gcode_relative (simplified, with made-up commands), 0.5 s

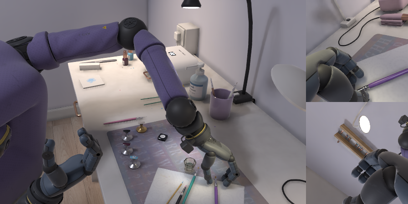R 500 0 263, 0 1 100, 67 74 0, 38, tips 16 13 105, 26 67 106, 7 67 106. L 717 262 22, 10 -20 -98, -90 -43 0, 23, tips 16 -21 105, 26 -60 106, 7 -60 106. Camera 785 -278 576, -36 77 -53, 91 42 1

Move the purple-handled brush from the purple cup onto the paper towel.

T2 G91 G1 X-0.8 Y-0.3 Z22.4 A0.0 B0.0 C0.0 S24.1
